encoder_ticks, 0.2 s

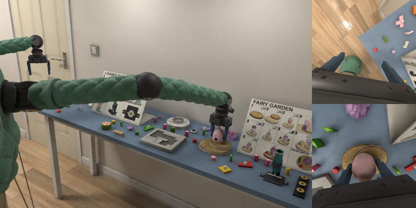R joints 61 115 -95 59 117 -72 -14, 109 -1182 71, -2 3 -100, -73 -68 -1, 66. L joints 96 13 -83 89 96 -98 76, 763 -146 272, 0 0 -100, 0 -100 0, 110. Torso joints 578. Base. Camera -1212 -602 795, 92 -16 -36, -16 -99 2
2745,3352,972,2724,3382,1232,1893,66,3144,2200,1100,3057,3138,934,2914,110,578,0,0,2048

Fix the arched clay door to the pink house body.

2739,3357,990,2725,3377,1220,1894,66,3143,2200,1100,3057,3138,934,2914,110,578,0,0,2048
